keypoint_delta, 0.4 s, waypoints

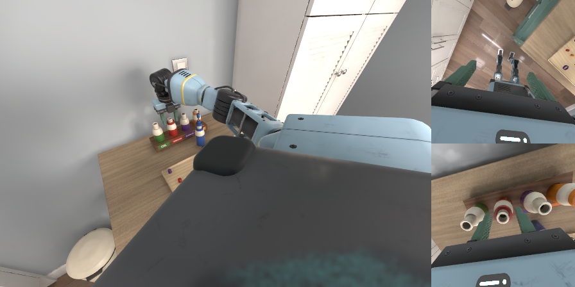R -227 415 635, -7 99 12, 81 -1 59, 52. L -319 147 -52, 0 100 0, 50 0 87, 110. Base. Head -60 42. Camera 1421, 0 67 74, 100 0 0

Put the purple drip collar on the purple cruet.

R509473490500499500499499501 L500500500 B500500500
